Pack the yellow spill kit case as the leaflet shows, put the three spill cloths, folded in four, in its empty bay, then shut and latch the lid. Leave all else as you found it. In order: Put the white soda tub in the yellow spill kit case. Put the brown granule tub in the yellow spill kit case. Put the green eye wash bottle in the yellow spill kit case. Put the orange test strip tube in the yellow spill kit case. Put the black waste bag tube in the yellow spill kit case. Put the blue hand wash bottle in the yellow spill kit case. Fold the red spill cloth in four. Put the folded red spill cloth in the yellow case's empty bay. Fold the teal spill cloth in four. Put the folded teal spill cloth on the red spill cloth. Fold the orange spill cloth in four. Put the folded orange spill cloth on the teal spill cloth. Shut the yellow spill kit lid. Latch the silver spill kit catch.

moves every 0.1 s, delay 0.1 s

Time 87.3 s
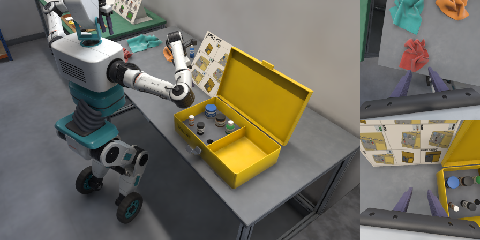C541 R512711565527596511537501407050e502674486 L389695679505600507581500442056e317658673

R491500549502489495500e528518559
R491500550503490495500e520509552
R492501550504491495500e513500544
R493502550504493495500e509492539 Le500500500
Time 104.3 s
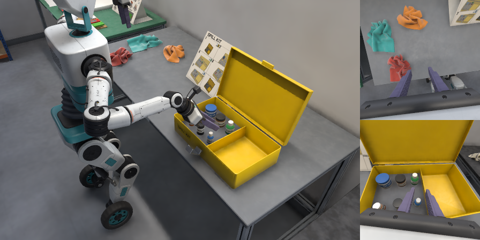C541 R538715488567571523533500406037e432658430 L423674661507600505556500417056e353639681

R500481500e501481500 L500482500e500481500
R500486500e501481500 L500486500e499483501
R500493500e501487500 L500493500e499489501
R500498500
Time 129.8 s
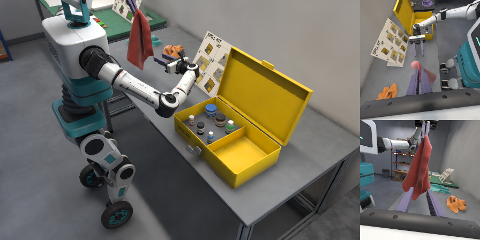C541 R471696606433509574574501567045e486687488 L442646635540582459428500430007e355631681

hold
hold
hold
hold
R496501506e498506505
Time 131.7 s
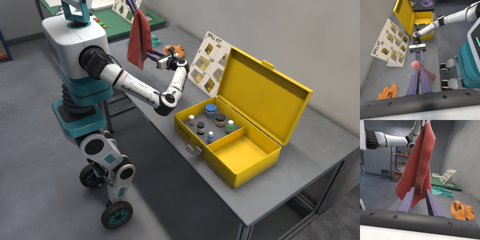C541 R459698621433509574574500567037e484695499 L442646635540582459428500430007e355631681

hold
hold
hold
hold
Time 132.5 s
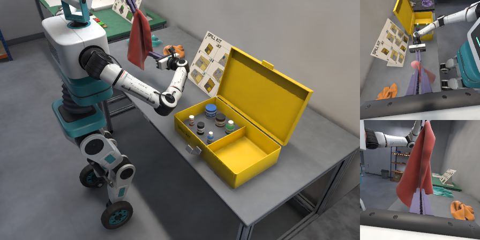C541 R459698621433509574574500567003e484695499 L442646635540582459428500430007e355631681

hold
hold
R501497496497500498500 L500502499
R502493491494501495500 L500505498500501500500
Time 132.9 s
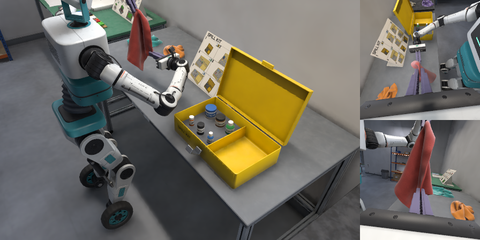C541 R459698621433509574574500567003e484695499 L442646635540582459428500430007e355631681

R504490486491502493500 L499507497500502499500
R505488484489502492500e515466484 L499509496499503499500
R505486482488501491500e515462486 L499509496
R506486482487501490500e512465489 L499509496500502500500
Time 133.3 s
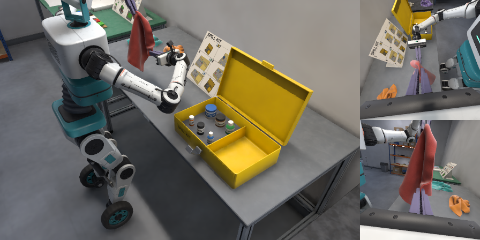C541 R461693615437527573576501565003e490680491 L442649633539581457426500432007e354634682

R506486482487501490500e509468491 L499509496500503500500
R505486482488501491500e507470493 L500509496499503499500
R505486481488501491500 L500509496499503499500
R506486481488501491500 L499510497
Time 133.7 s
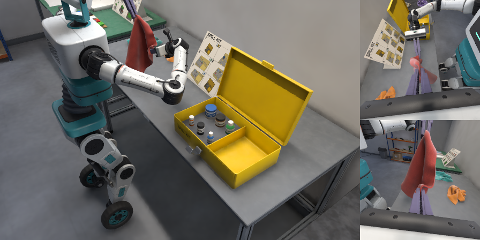C541 R463688608443546568577502563003e493670489 L442652632539581456424500435007e354635682

R507486481487501490500 L499510496499502500500
R506486481487501490500 L499509496499503500500
R506485481488502491500 L499509496500503499500
R506485481488502491500 L500509496500502499500
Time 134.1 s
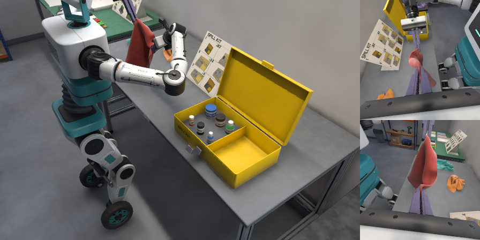C541 R466682600453566558579502561003e495658488 L441657630537580453422500437007e353637683

R506485481488501491500 L500509496499502500500e497500500
R507485481488501491500 L499509497499503500500e497500500
R507485480487501491500 L499509496e498505501
R506484480487502490500 L499509496500502499500e499506501
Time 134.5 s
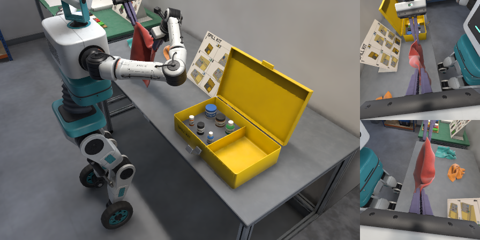C541 R469675591465581546581501559003e495648490 L441661628536580451420500440007e352638683

R506484480488502490500 L499509496499503499500e499503500
R507485481488501491500 L499509496e500503500
R505488485490501494500 L500506497500502500500
R503492490494501496500 L500504499
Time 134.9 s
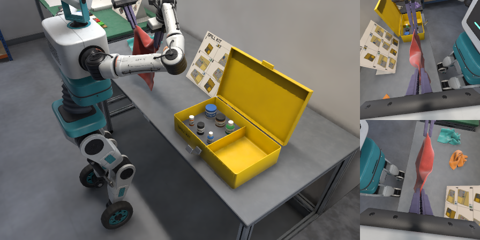C541 R472668582478593531582500557003e495638494 L441665626535579450418500443007e352640683

R502496495497501497500 L500502499
R501499499499500499500
L500500500
hold
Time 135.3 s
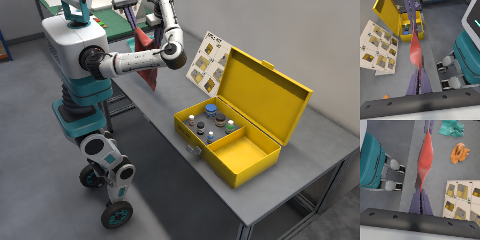C541 R473666580483595525583500556003e495635496 L441666626535579450417500444007e352641683

hold
hold
hold
hold
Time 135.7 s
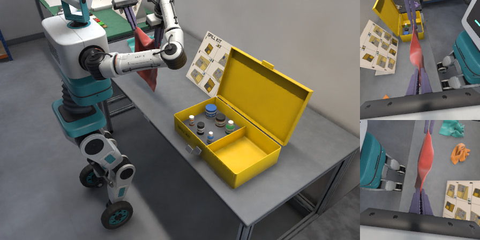C541 R472666580483595526583500556003e495635496 L441666626535579450417500444007e352641683

hold
hold
hold
hold
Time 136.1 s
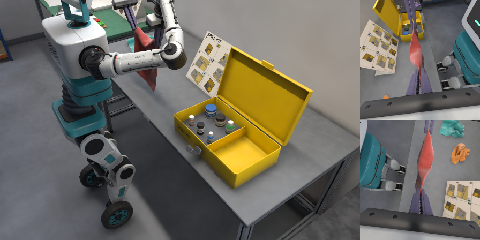C541 R472666580483595526583500556003e495635496 L441666626535579450417500444007e352641683

hold
hold
hold
hold
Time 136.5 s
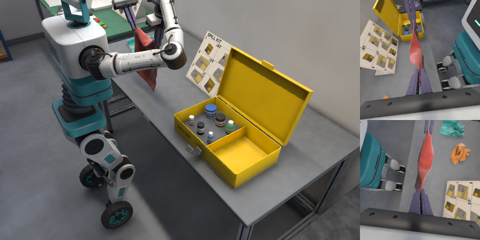C541 R472666580483595526583500556003e495635496 L441666626535579450417500444007e352641683

hold
R495503496 L495503497
R490506492 L489506495
R486508488e498502486 L483508492
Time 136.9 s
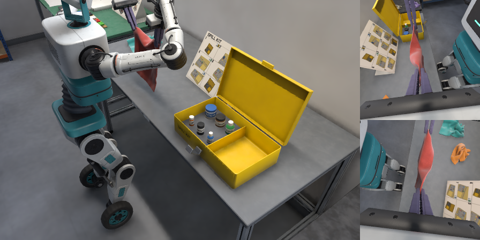C541 R472667579483595525583500556003e495635495 L440667626535579450417500444007e351641683

R483510485e497501484 L479510490
R482511484 L477512489
R481511484 L477512489
R481511484 L478511490
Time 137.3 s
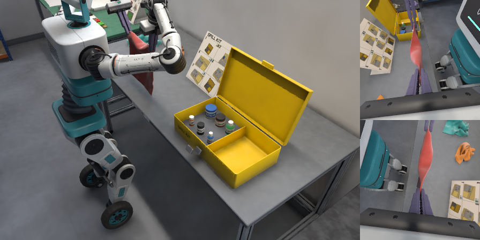C541 R465671573483595526583499556003e494636489 L432671621535579450418500443007e343643683

R482511484 L479511490
R486509488 L484508492
R491505492 L489505495
R496502496 L494503498
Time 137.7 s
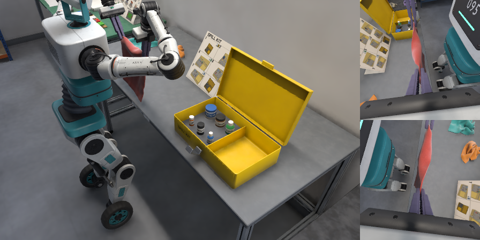C541 R457676567483595526583500556003e492638483 L423675617535579450418501443007e335646682

R499501499
hold
hold
hold
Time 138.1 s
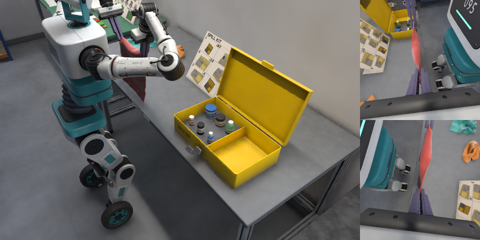C541 R456676566482595526583500556003e492639482 L421676617535579450418500443007e334646681

hold
hold
R505503503 L505503504
R511507507 L511507508
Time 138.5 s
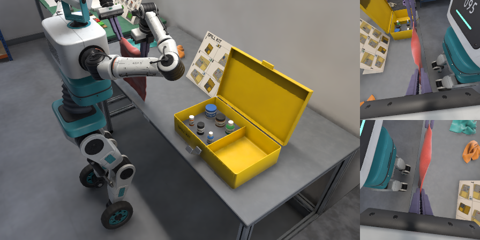C541 R456676566482595526583500556003e492639482 L421676617535579450417500444007e334646681

R518511511 L517511512
R521513513 L520513514
R522514514 L521514515e510503503
R523515514 L521515516e510500502
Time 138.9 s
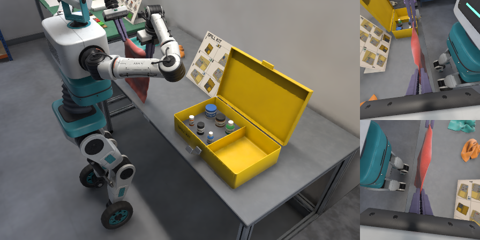C541 R463681570482595525582501557003e493641484 L428680621534579449417500444007e338647682

R522516513 L520516515e511502502
R521517513 L520517514
R520518513 L519518514
R519519512e502506506 L519519513500500499500
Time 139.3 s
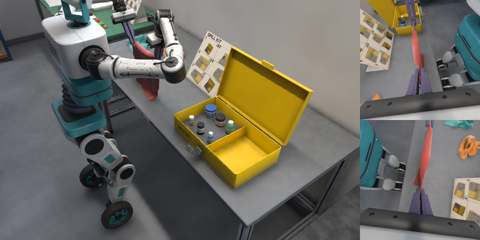C541 R474689577482595525582501557003e495646488 L438689629534579449417500444007e345649684

R518520512e502506506 L518520513
R518521512e502508508 L518520512
R518521512e502509508 L518521512
R517521512e502509509 L517521512
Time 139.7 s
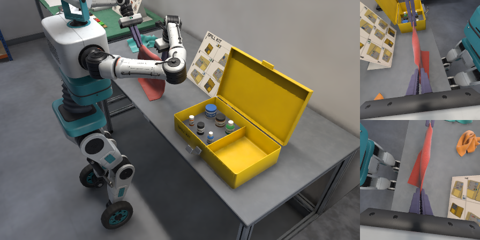C541 R481696581482595525582500557003e496648491 L445696634535579449417500444007e349651684

R518520511e502508508 L517520512
R518521511e501508509 L517521512
R518521512 L518521512
R517521512 L518521512
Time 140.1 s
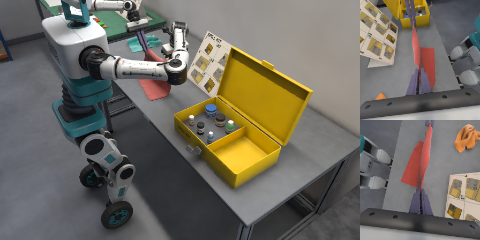C541 R488706586482595525582501557003e496652495 L453706639535579449417500444007e355655684

R517521512 L518521512
R518521512 L518521511
R518521512 L518521511
R517520511 L517520511
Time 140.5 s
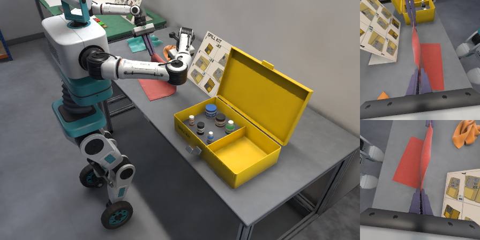C541 R496715592482595525582501557003e497656501 L460715644534579449417500444007e362659683

R513515508 L513515509
R508510506 L508510506
R504505503 L504504503
L501501501
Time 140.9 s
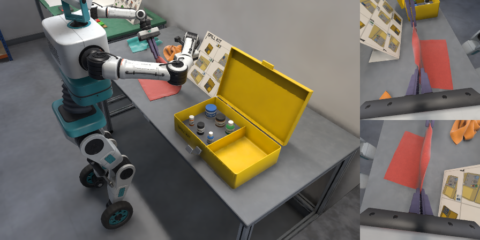C541 R502722596482595525583500556003e497660506 L466722648534579449417500444007e368663681

hold
hold
hold
R495499498500503499500 L499502500501502499500
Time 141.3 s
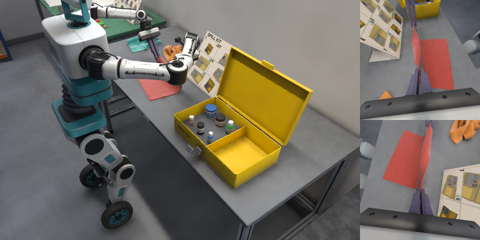C541 R502723596483595526583500556003e497660506 L466722648535579449417500444007e368663681

R489498495501505498500 L498504499501505498500
R483498493502507497500 L497506498501507498500
R479498492502508497500e499495482 L496507498501508497500e502500500
R477499491501509498500 L495508498502509496500e501501500
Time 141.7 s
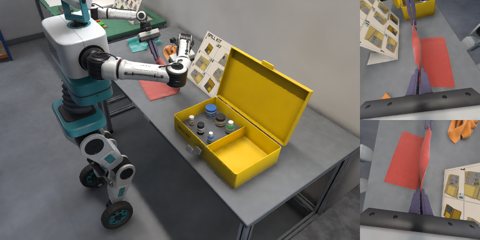C541 R497722594489595529587496549003e497659501 L465724648533579448413503450007e369664681

R476500491502509498500 L495508498502509496500
R476503491502507496500 L493509497502507496500
R477506491502504495500 L491510496503504495500
R478508491502502495500 L488510496503502494500
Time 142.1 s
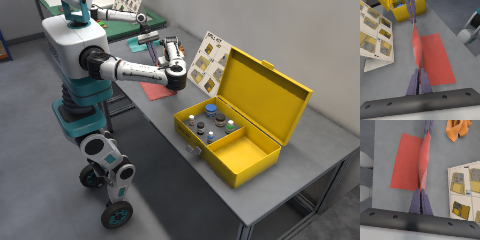C541 R486722590498595532592489539003e496658494 L463728647532578447409510461007e368665681

R479510491502500495500 L487509495502501494500
R480512492502500495500 L487510495502500495500
R480513492502500495500 L488510495502500495500
R481515492502500494500 L488511495502500494500
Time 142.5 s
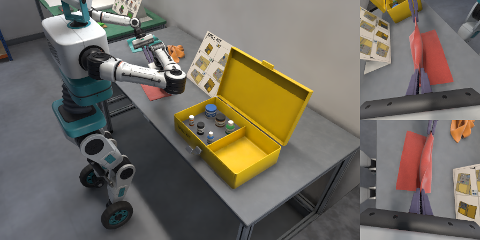C541 R477727586505593535591481537003e495660490 L457733644538577449409520462007e359667682

R483516493503500494500 L488511495502500494500
R484518494503500494500 L488512496502500494500
R485519494502500494500 L488512495502501494500
R486520494502500494500 L489513496503500494500
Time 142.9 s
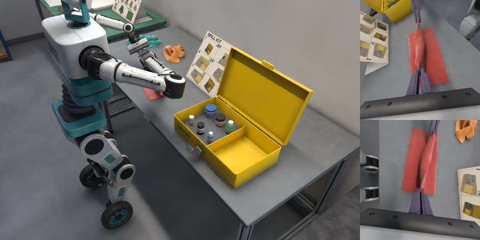C541 R470735583514591539589471536003e494666489 L452738642545575452412529463007e351668682

R487520495502500494500 L490512496503500494500
R490516496502500495500e498512504 L492509496501500495500
R493510497501500497500 L494507498501500497500
hold
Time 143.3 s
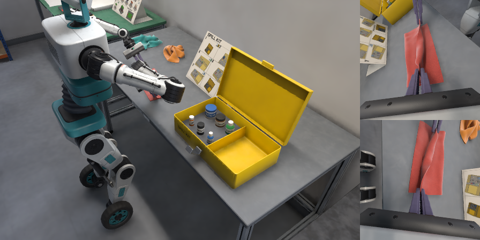C541 R464743581521588542586463535003e493673491 L448742641551573454414538464007e343670681

R499501500
hold
hold
hold
R500500500501500498500 L504500502501500498500
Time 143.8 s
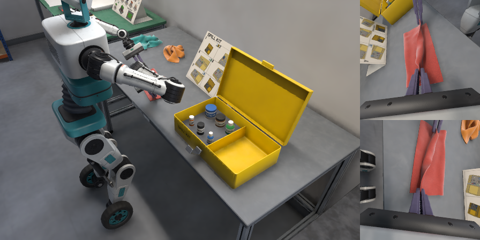C541 R464743581521589542586463535003e493673492 L448743641551573455414538465007e343670681

R500500500502500496500 L508500503501500497500
R500501500503499495500 L512501505502500495500
R500501500503500494500 L515500506503500494500e506502500
R501500499502500495500 L512500505502500495500e505501500
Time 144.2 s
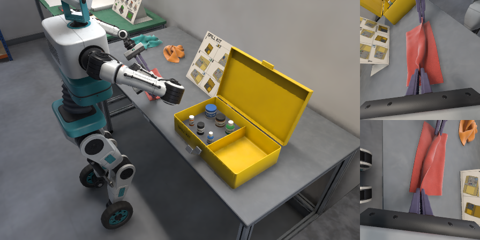C541 R464743581526586544583457535003e492675491 L451743642555571456417543466007e344671681

R500500500501500496500 L508500503501500497500e503501500
L504500501501500498500e501500500
hold
hold
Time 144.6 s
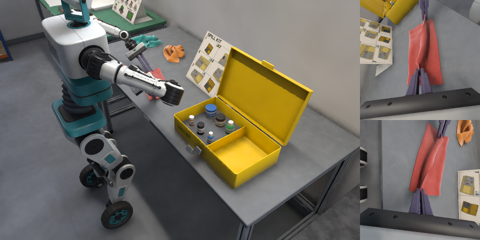C541 R464743581530584546581453534003e492677492 L455743643558570457418547467007e346671681

hold
R502494501500502501500 L502496501500502501500
R503488502499505503500 L504491502499505502500
R505483502498508504500 L507486503499508502500
R506479503498509504500 L509483503499509502500
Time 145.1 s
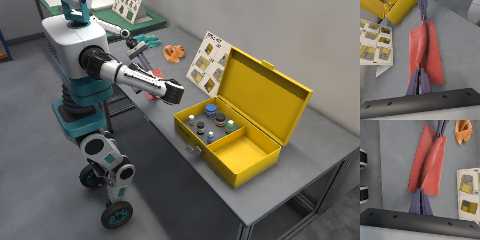C541 R465741581529585544584455531003e492675493 L455741644555570455417546469007e347671681

R508479503499506504500 L513482504500506501500
R509483504499503503500 L516484505
R507490504500501502500 L517490505
R503498503 L514497505500501499500
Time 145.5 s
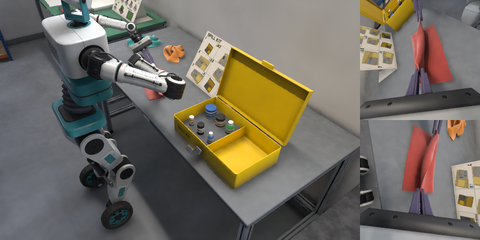C541 R468732582528587540589460524003e494671496 L461734646550571450414544476007e354670682

R497508500500500499500 L507505503501501497500
R491517498501500498500 L499513500501500497500
R488521497501500497500 L495517499
R489521497501500497500 L495518499
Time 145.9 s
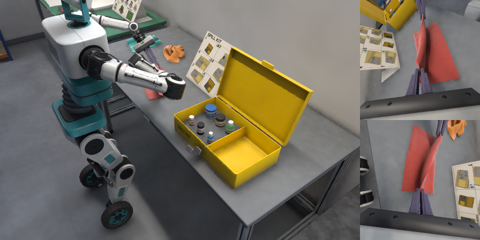C541 R466736583529587540588459524003e493675497 L464736647552570450415547477007e356673681

R493516498501501497500e498511506 L496514499
R496511498 L497509499e499500500
R498505499 L498505500
R499502500
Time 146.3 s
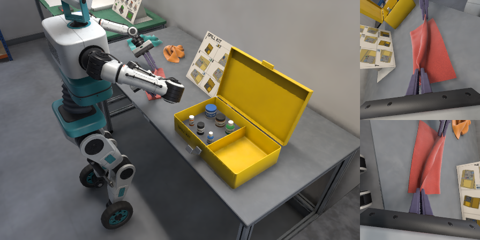C541 R463742582532585541587456523003e492678499 L462741646552570450415547477007e355674681

hold
hold
R497498499499499501514 L497498499500500500516
R494497498499499503519 L492496498500500500521
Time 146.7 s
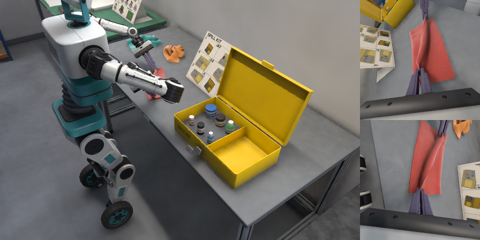C541 R463743582532586540587456523003e492679499 L462742646552570450415547477007e355674681

R491495498499500506500 L482496496
R490493497498501507500 L473496494
R490489497498501508500 L467493495500500501500
R490486498498500510500 L464488496499500503500
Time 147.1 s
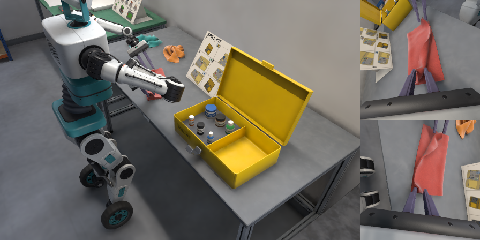C541 R459740580524589538590465524022e492677499 L453740644552570451415547477028e348672681

R492483499497501511500 L465483498498499506500
R496481500497502510505 L469479502498498507500
R500482503497505508500 L477479506499494509500
R502482506497509506504 L485481508499490511500
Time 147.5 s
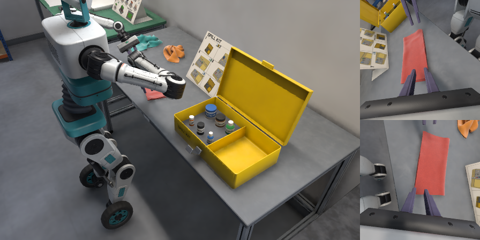C541 R456732580512593534595480523027e494672497 L439732645548573451412539473028e335665681

R504483507497511505500 L490481510499488512500
R505483508498511505504 L492481511500487512500
R506483508498511505500 L492481510500488511500
R505483507497511505504 L491480511499488511500
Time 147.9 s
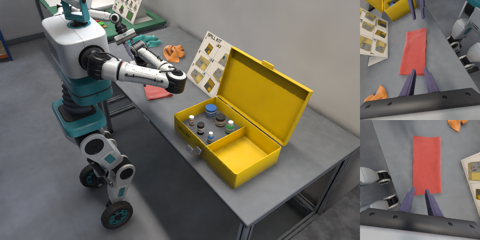C541 R458725583509595529599488508035e495668502 L434723649543581459413524456028e331660681

R505483508497511504500 L490480511499487511500
R505483508497510504505 L491480511500487512503
R505482508498510505500 L491480510500488512500
R504483507498510505500 L491481509500489511500
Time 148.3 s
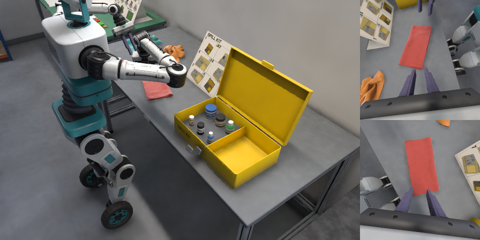C541 R460717587506597523600495492044e496664508 L430714654536587466421509440028e331656681

R504488505498508503500 L493486507500491508500
R502492504499506502500 L496491505500494505500e504493502
R501496502499503501500e501495503 L498495503499497503500
hold
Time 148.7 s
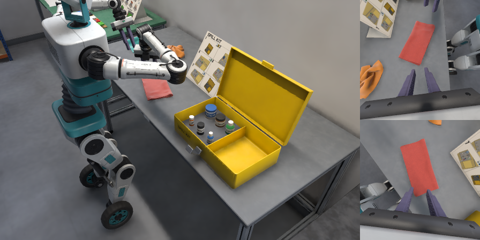C541 R461712589504598521598500481044e496662512 L427709656530591470428501430031e332654681

hold
hold
hold
hold
R501503503500504501503
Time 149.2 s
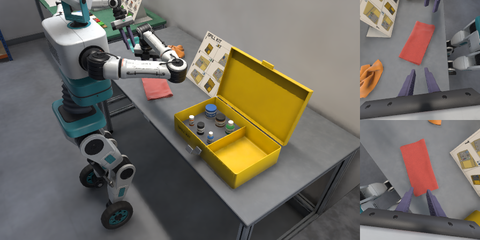C541 R462712589504598520598500481044e496661512 L427709656530591470428500430031e332653681

R501506508499509501505
R501509512498513502500
R502511514498516502507
R502512515498517502500
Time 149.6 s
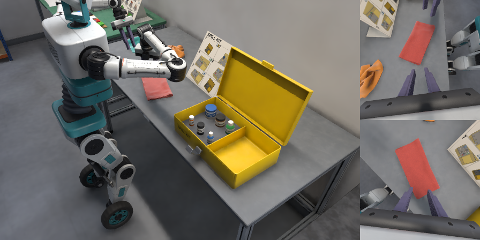C541 R462715593504598518594502467051e496662516 L427709656530591470428500430031e332653681

R502512516498517502500
R502512516498517502500
R502512515498517502504
R502512515498517502500
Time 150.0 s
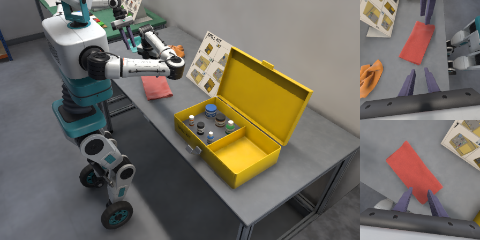C541 R463721600505599512580503440055e493666526 L427709656530591470428500430031e332653681

R502512515498517502500
R502512515498517502500
R501512515498517502504
R501512516498517502500
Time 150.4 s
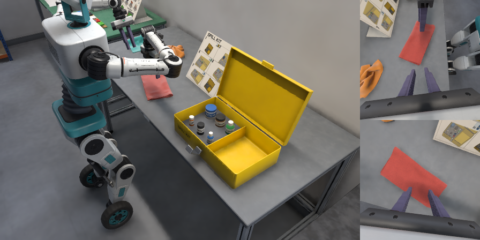C541 R464726606505600507564503424059e491668532 L427709656530591470428500430031e332653681

R502511516498517502503
R502512515498517503500
R501512515498517503500
R501512514498517502500e492503513
